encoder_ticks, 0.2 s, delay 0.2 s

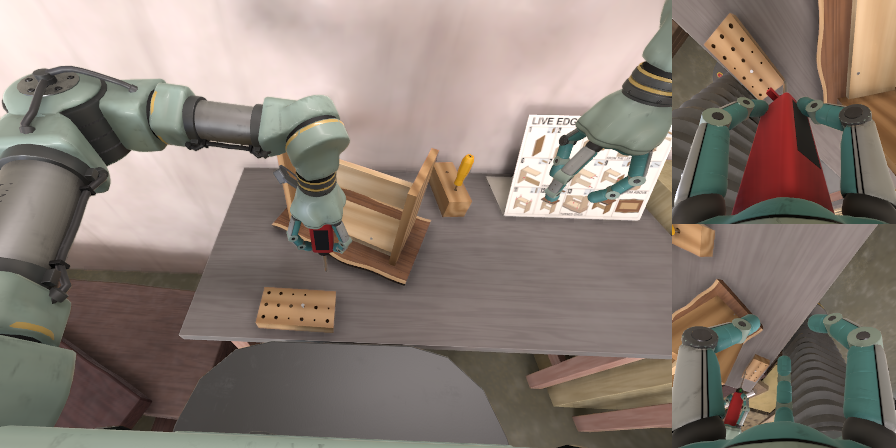R joints 111 62 -94 102 -123 128 -5, 453 -373 1217, 0 0 -100, -100 0 0, 60, tips 0 -38 147, 33 19 146, -32 19 146. L joints 96 21 -96 114 -120 102 52, 421 41 1092, 3 0 -100, 99 -16 3, 39, tips 0 24 145, 19 -17 146, -31 -9 146. Torso joints 497. Base. Head 2 50. Camera 104 1 1527, 63 2 -77, 3 -100 0
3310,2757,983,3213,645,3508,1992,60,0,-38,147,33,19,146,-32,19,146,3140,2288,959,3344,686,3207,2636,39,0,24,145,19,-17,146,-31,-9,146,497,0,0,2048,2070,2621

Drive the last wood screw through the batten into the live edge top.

3309,2757,982,3211,645,3507,1990,60,0,-38,146,34,20,147,-33,19,146,3122,2367,898,3499,650,3158,2508,24,0,-8,126,-19,8,113,15,11,114,497,0,0,2048,2070,2621
